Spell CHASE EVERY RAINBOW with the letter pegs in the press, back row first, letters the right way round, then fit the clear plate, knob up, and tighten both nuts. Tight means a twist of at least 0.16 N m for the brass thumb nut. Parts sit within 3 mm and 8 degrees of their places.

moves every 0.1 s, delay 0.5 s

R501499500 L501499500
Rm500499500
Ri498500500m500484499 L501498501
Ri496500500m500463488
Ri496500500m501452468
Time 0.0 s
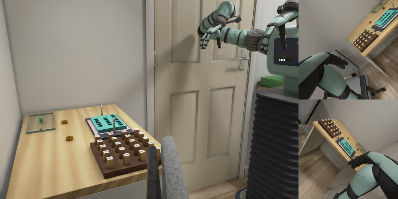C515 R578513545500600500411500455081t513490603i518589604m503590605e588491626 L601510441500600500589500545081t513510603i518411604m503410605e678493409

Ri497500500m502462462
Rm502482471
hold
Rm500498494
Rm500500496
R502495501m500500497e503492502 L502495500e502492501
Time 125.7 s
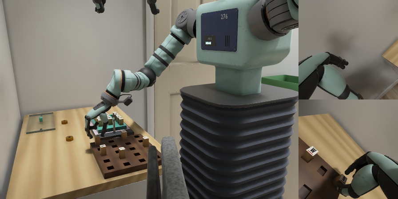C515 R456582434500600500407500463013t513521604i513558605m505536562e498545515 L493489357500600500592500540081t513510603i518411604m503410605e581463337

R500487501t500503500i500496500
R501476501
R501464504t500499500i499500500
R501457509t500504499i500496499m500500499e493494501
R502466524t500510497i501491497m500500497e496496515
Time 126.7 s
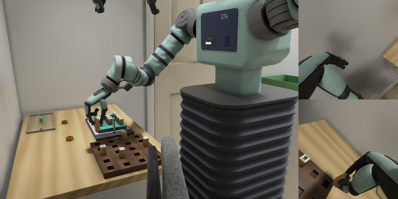C515 R456568437500600499407499463005t513526604i513552605m505536562e497544516 L493489356500600500592500540081t513510603i518411604m503410605e581463337

R504499552
R504500553
R504500553m500500498
R504502551
R503512542
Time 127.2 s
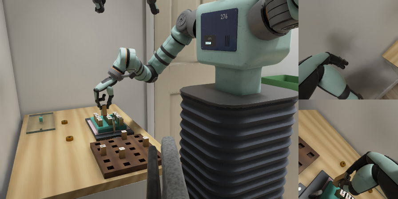C515 R458564465499600499407499463003t513528604i513551605m505536558e501544539 L493489357500600500592500540081t513510603i518411604m503410605e581463337

R502523532m500501498
R502524518
R501520505
R500511500
R501502500
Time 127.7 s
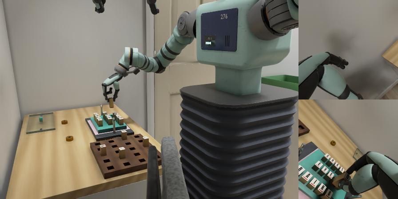C515 R460566493500600499407499463003t513528604i513552605m505537555e513536566 L493489357500600500592500540081t513510603i518411604m503410605e581463337

hold
hold
hold
hold
hold
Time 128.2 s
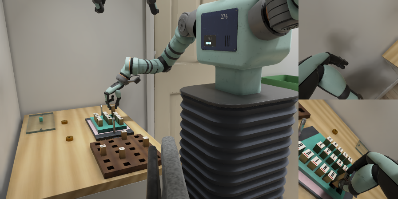C515 R460576499500600500407500463004t513528604i513552605m505538553e521536571 L493489357500600500592500540081t513510603i518411604m503410605e581463337

R501499499
hold
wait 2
R501502501
R501506502
R501508501
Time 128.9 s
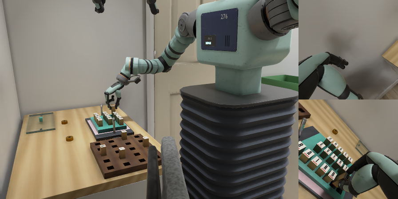C515 R460576499500600500407500463004t513528604i513552605m505538553e522536571 L493489357500600500592500540081t513510603i518411604m503410605e581463337

R500508501
R500508501
R501508500
hold
R501500500
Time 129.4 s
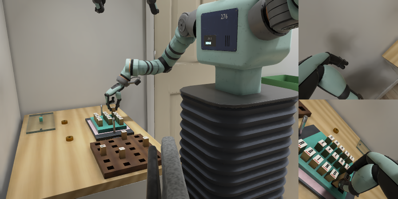C515 R460578499500600500407500463004t513528604i513552605m505538553e522537571 L493489357500600500592500540081t513510603i518411604m503410605e581463337

hold
hold
Rt501509497i502491497
Rt500503499i500497499
Rt500499500i500501500
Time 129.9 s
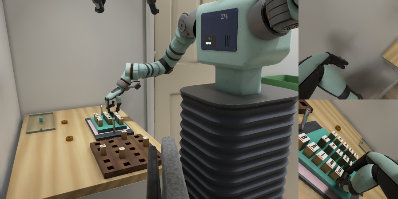C515 R460582499500600500407500463004t513528604i513551605m505538553e524538570 L493489357500600500592500540081t513510603i518411604m503410605e581463337

Rt500499500
Rt500498500i500502500
Rt500498500i500502500
Rt500494500i500505500m500500501
Ri500505500m500499504
Rt500495500m500498506
Rm500499506
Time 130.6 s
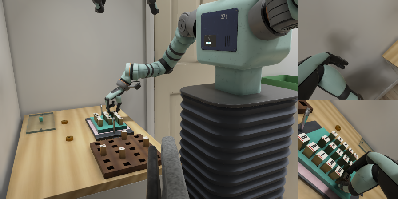C515 R460582499500600500407500463007t513526604i513553605m505538553e524538570 L493489357500600500592500540081t513510603i518411604m503410605e581463337

R501497501i500501500m500500505
R501487501m500501504
R501476497m500500502
R501473483m500500501
R502475468m500500501
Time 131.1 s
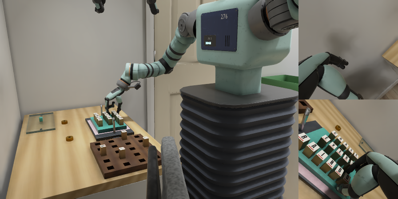C515 R460582499500600500407500463014t513520604i513559605m505536557e524538570 L493489357500600500592500540081t513510603i518411604m503410605e581463337

R503484456
R504494449
R504498446
R504498446
R505498447
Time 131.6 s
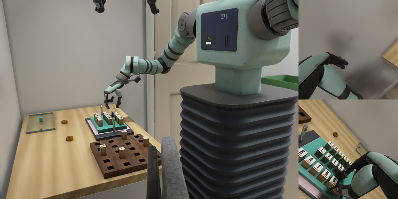C515 R461573494500600500407500463016t513520604i513559605m505536562e520537569 L493489357500600500592500540081t513510603i518411604m503410605e581463337

R505498447e487507450
R504498447e488502450
R503499447e490500450
R504501447e492497452
R504503448e494493454
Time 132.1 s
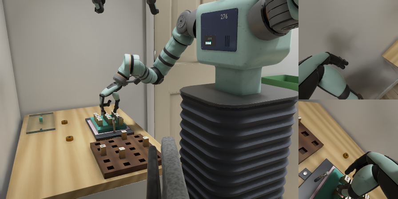C515 R462571465500600500407500463016t513520604i513559605m505536563e509548544 L493489357500600500592500540081t513510603i518411604m503410605e581463337

R503508451e494489459
R503513455e488484466
R503514467e489485475
R501511480
R500505491
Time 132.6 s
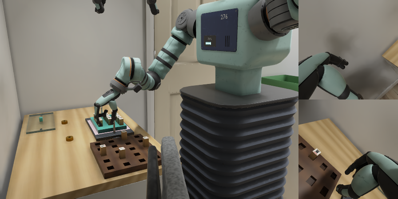C515 R464571435500600501407500463016t513520604i513559605m505536563e503549516 L493489357500600500592500540081t513510603i518411604m503410605e581463337

hold
hold
R501499502
hold
hold
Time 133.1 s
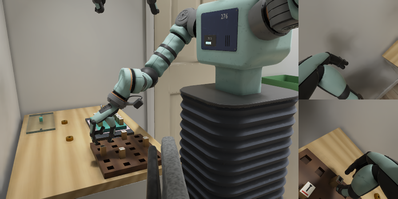C515 R465578415500600501407500463016t513520604i513559605m505536563e500543498 L493489356500600500592500540081t513510603i518411604m503410605e581463337

hold
R500499502
hold
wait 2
R501505501t500504500i500496500
R501511502
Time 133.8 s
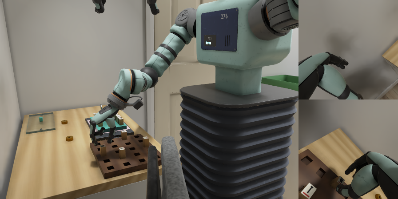C515 R465578415500600500407500463016t513520604i513559605m505536563e500543498 L493489356500600500592500540081t513510603i518411604m503410605e581463337

R500511502
R500509501t500503500i500496500
Ri500496500
R501500501t500503500i500496500
Ri500496500
R500497501t500503500i500496500
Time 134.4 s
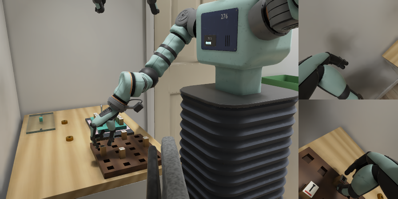C515 R465581415500600500407500463012t513522604i513557605m505536563e500543498 L493489356500600500592500540081t513510603i518411604m503410605e581463337

R500487502t500499500i500499500
R500475502t501504499i501495498m500500499
R500464504t501509497i502491496m500500497e493494499
R500457509t501513496i502488495e489492503
R499466526i502490496m500500497e493499516
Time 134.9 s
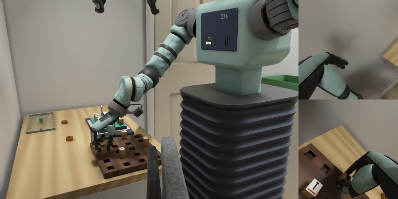C515 R465584415500600500407500463007t513525604i513552605m505536563e500543498 L493489357500600500592500540081t513510603i518411604m503410605e581463337

R498479542i501490497m500500497e498507531
R497490550e500509540
R496497553m500500497
R496499554i502489496
R496500553
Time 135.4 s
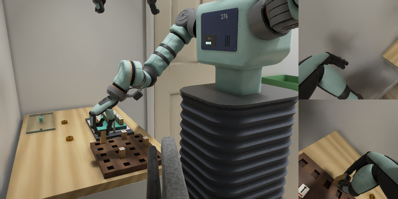C515 R465569417500600499407499463005t513526604i514550604m506536560e498541499 L493489356500600500592500540081t513510603i518411604m503410605e581463337

R497500553m500500498
R497500553e507493550
R496500553
R496499554m500501498
R497499553
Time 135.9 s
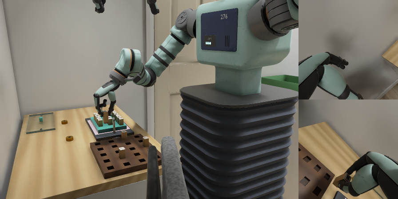C515 R463564443499600499407499463004t513527604i513550605m506537557e499546521 L493489357500600500592500540081t513510603i518411604m503410605e581463337

R497499552
R497499552
R497502550
R497512543
R498522533
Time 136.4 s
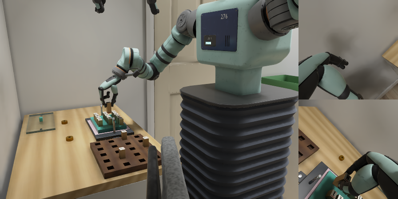C515 R461564472500600499407499463004t513526604i514550605m506537554e504542550 L493489357500600500592500540081t513510603i518411604m503410605e581463337

R499524518
R500520506
R501511501
hold
hold
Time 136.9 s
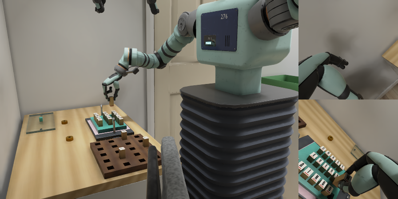C515 R459567499500600499407500463005t513526604i514550605m506538553e517531573 L493489357500600500592500540081t513510603i518411604m503410605e581463337

R501499500
R501500500
R501503500
R500507500
R500508500
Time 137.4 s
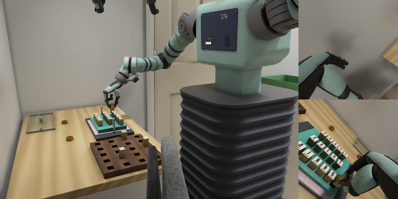C515 R458576504500600500407500463005t513526604i514550605m506538553e522532575 L493489357500600500592500540081t513510603i518411604m503410605e581463337

R501507500
R501508500
R501508500
R501505500
Rt502512497
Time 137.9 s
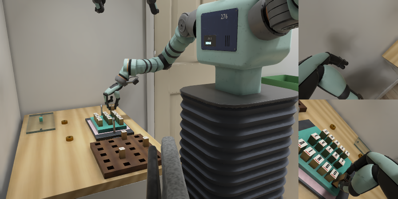C515 R458578504500600500407500463005t513526604i514550605m506538553e522533574 L493489357500600500592500540081t513510603i518411604m503410605e581463337

hold
hold
hold
hold
hold
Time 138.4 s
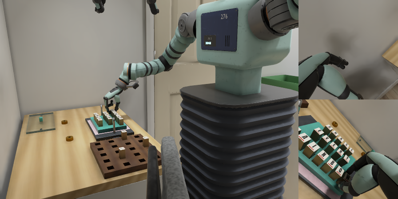C515 R458583504500600500407500463005t513527604i514550605m506538553e523535573 L493489357500600500592500540081t513510603i518411604m503410605e581463337

hold
Rt501506498i500495498
Rt499500500i500499500
Rt500499500i500501500
Rt500498500i500501500
Rt500498500i500502500
Rt500497500i500503500
Rt500492500i500509500m500500502
Rt500493500m500499506
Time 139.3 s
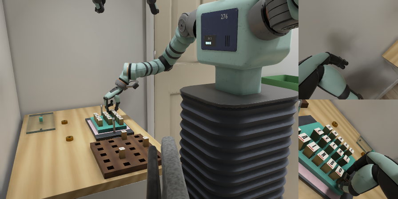C515 R458583504500600500407500463006t513526604i513551605m506538553e523535573 L493489357500600500592500540081t513510603i518411604m503410605e581463337

Rm500498506
Rm500499506
Rm500500504
Ri499501500
R501493500
R501483500
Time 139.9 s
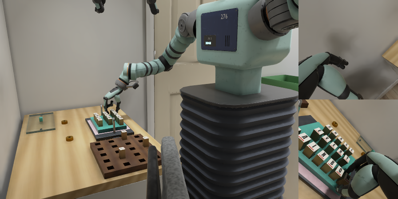C515 R458583504500600500407500463018t512518604i513560605m506537557e523535573 L493489357500600500592500540081t513510603i518411604m503410605e581463337

R496473500
R486466499
R474467499
R463474499
R456479498
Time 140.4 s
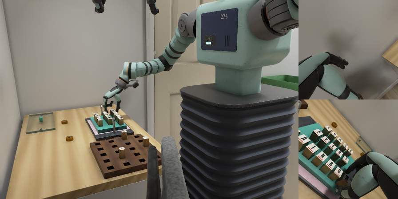C515 R458581504500600500407500463020t512517604i512562605m506536562e523535573 L493489357500600500592500540081t513510603i518411604m503410605e581463337

R455481499500499500500
R455481499
R455481498
R456481498
R455481498
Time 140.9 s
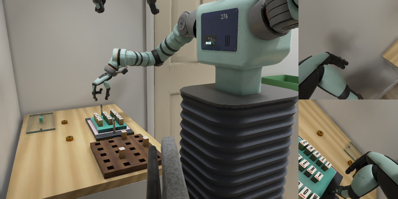C515 R444566503500600500407500463020t512517604i512562605m506536562e512528573 L493489357500600500592500540081t513510603i518411604m503410605e581463337

R455481499
R455481498
R456482498
R458483498
R465485498
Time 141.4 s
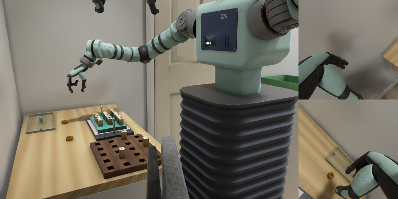C515 R418556503501600500407501462020t512517604i512562605m506536562e495522562 L493489357500600500592500540081t513510603i518411604m503410605e581463337

R475489499
R486493500501499502500
hold
R501498501500500501500
hold
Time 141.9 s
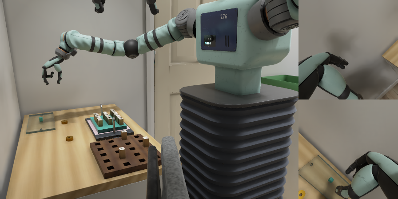C515 R393546501501600499407501462020t512517604i512562605m506536562e481514545 L492489357500600500592500540081t513510603i518411604m503410605e581463337

R501499500
hold
R501501500 L501502500
R501508500e498512496 L500508500e497510499
R501517500e497523496 L500516500e495520498
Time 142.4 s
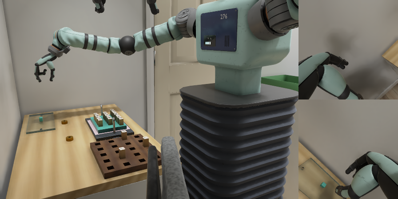C515 R388544501500600500408500461020t512517604i512562605m506536562e477510538 L493489357500600500592500540081t513510603i518411604m503410605e581463337

R500524500e497527498 L500523500e496525497
R500523500501500499500e497525500 L500523499500500499500e497523497
R501522500e497526501 L501522500e496523497
R502519500e497527502 L502520501e496524497
R502517501e497526503 L502517501e497523497
R502517501e497525504 L502517501e497522497
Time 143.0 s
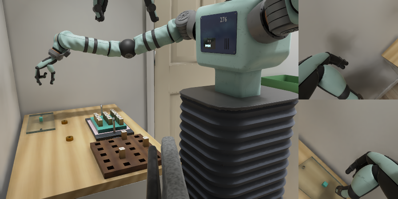C515 R388549501500600500408500461020t512517604i512562605m506536562e476515537 L492494357500600500592500540081t513510603i518411604m503410605e581467337

R502514500499500501500e496524505 L502514501500500501500e497522497
R501506500e496517504 L502507500e497517498
R501498501 L503500501e497508499
hold
hold
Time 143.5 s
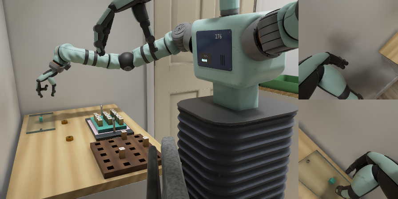C515 R387563501501600501408501461020t512517604i512562605m506536562e475530539 L492507357501600500592499540081t513510603i518411604m503410605e579480335

hold
hold
R494508499
R487517499 L500499500
R483526499
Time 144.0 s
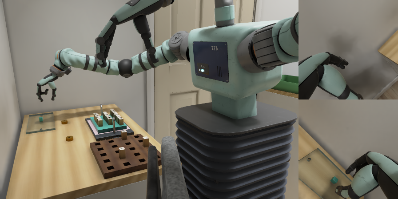C515 R387566501500600500408500461020t512517604i512562605m506536562e474537542 L492511357500600500592500540081t513510603i518411604m503410605e579487334

R482533499
R487529499
R493520500
R497509500
R500502500
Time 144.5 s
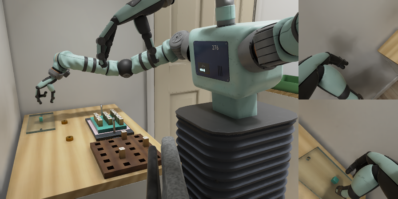C515 R384570501501600500408500461020t512517604i512562605m506536562e473537538 L493511357500600500592500540081t513510603i518411604m503410605e579487334

hold
hold
L501499500
hold
R502498500
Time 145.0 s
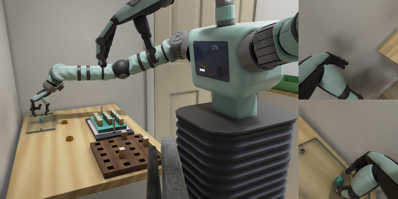C515 R378584501501600500408500461020t512517604i512562605m506536562e470537528 L492511357500600500592500540081t513510603i518411604m503410605e579487334

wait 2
R502504501t500502500i500498500
R502510501500500501500t500504500i500496500
R502510501t500504500
R502508501t500504500i500496500
R502504500t500503500i500496500
Rt500503500i500496500
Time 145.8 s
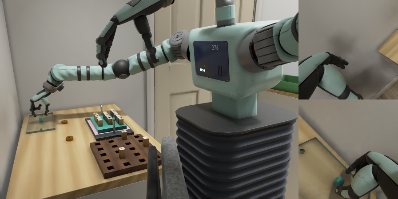C515 R378584501500600500408500461020t512517604i512562605m506536562e470537528 L493511357500600500592500540081t513510603i518411604m503410605e579487334

Rt500503500i500496500
Rt500503500i500496500
Rt500503500i500496500
Rt500503500i501496500
Rt500503500i501495500
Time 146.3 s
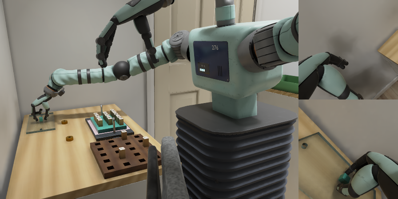C515 R378589501500600500408499461012t513522604i512557605m506536562e470538526 L493511357500600500592500540081t513510603i518411604m503410605e579487334

R502497501t500504500i500501500
R502490501i500501500
R502480500t500501500i500496499
R502470500t500505498i501491498m500500499
R503462500t501509497i502488496m500500497
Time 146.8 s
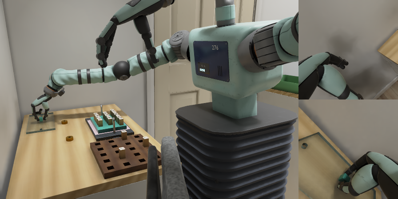C515 R377589501499600500408499461006t513526604i513552605m506536562e470538526 L493511357500600500592500540081t513510603i518411604m503410605e579487334

R507459499t501509497i502490497
R514461498t500500502i500500502m499500502
R527472495t499499502
R538485493t499500501i499500501
R543494492t500504500i500497499m500500501
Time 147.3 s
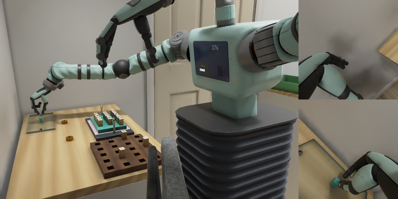C515 R378579501499600500408499461000t513530604i514547604m506537561e470537529 L493511357500600500592500540081t513510603i518411604m503410605e579487334

R539498492i500498500
R522499496t501504499i501496499m500500499
Rt501508497i502491497m500500497
hold
R500499500500500500500t500503499i500496499
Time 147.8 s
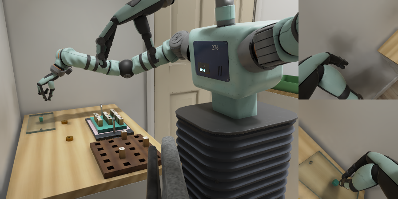C515 R391565498498600500408499462000t513532604i514544605m505536562e474538541 L493511357500600500592500540081t513510603i518411604m503410605e579487334

R494503502t500498500i499502500
R485509504t500489501i498512501m500500502
R476517505500500499500t500483500i499518500m500500503
R470524506i498520501
R469527506i499515499
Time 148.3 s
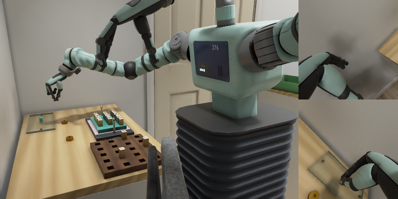C515 R398565497499600500408499462000t513534604i515542605m505537560e478541547 L492511357500600500592500540081t513510603i518411604m503410605e579487334

R472527506i500506499
R480521504i500501499
R488514503
R495507502
hold
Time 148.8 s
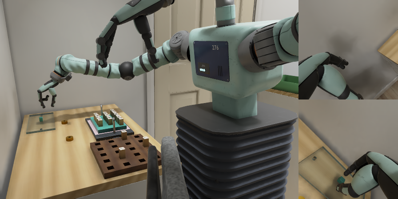C515 R386574499501600500408501461016t513519605i513559607m505536562e475540539 L493511357500600500592500540081t513510603i518411604m503410605e579487334

hold
hold
R501505501t500505500i500494500
R501511501
R501511500i500494500
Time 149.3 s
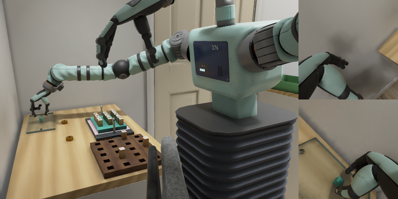C515 R378584501500600500408500462020t513517604i513562606m505536563e470537527 L493511357500600500592500540081t513510603i518411604m503410605e579487334

R502508500t500504500i500494500
R502503501t500503500i500494500
Rt500503500i500494500
Rt500504500i501493499
Rt500504500i501493500
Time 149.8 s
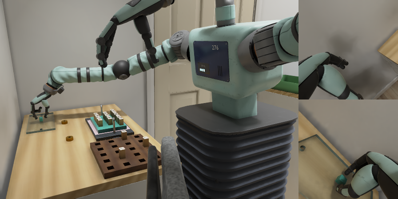C515 R377587501500600500408500462014t513520604i513557606m505536563e470537526 L493511357500600500592500540081t513510603i518411604m503410605e579487334

Rt500504500i500498499
Rt500501500i500498499
Rt500505498i501493497m500500499
Rt501510497i502488496m500500497
Rt501513496i503485495
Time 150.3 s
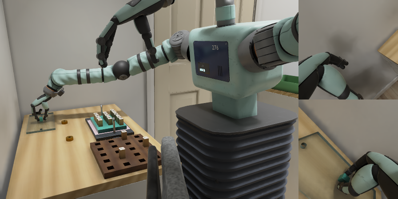C515 R377589501500600500408500462006t513525604i513550606m505536563e470538525 L493511357500600500592500540081t513510603i518411604m503410605e579487334

Ri502487495m500500497
Rt501513496i502487495m500500497
hold
R503498500m500500497
hold
hold
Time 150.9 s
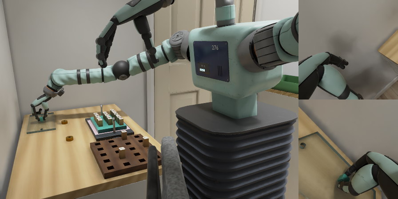C515 R377589501500600500408500462003t513526604i514548605m505537560e470538525 L493511357500600500592500540081t513510603i518411604m503410605e579487334

Rm500500498
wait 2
R502489500t501512496m500500498
R502479500
R502469501t501511497i502489496m500501498
R503460500
R507456499
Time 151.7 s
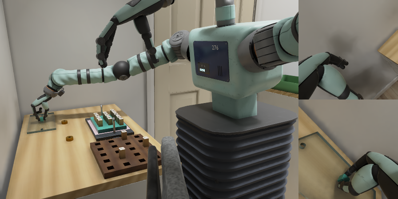C515 R377589501500600500408500462004t513526604i513547605m505537555e470538526 L493511357500600500592500540081t513510603i518411604m503410605e579487334

R514459497
R526471495
R538484493
R544492492
R545496492
